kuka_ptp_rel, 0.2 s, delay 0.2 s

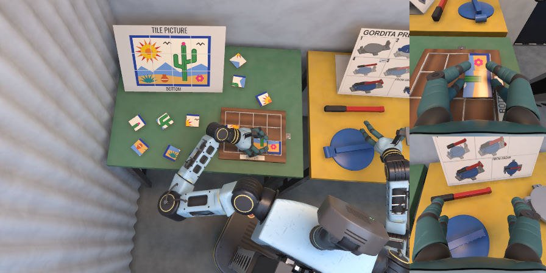R joints 27 22 -24 127 17 -86 113, 549 -119 138, 79 21 -57, 26 -96 0, 112, tips 19 -66 131, 19 66 131, -19 66 131, -19 -66 131. L joints -50 43 43 135 107 -70 27, 323 258 53, 35 -75 -56, -91 -42 0, 23, tips 19 21 130, 19 -19 129, -19 -33 131, -19 33 131. Torso joints 641. Base. Camera -108 297 1368, 26 13 -96, 46 -89 0

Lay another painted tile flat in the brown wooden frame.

L: PTP_REL {A1 -0.06, A2 -0.10, A3 -0.20, A4 0.19, A5 -0.21, A6 0.17, A7 0.04}
L: GRIP(23.5)
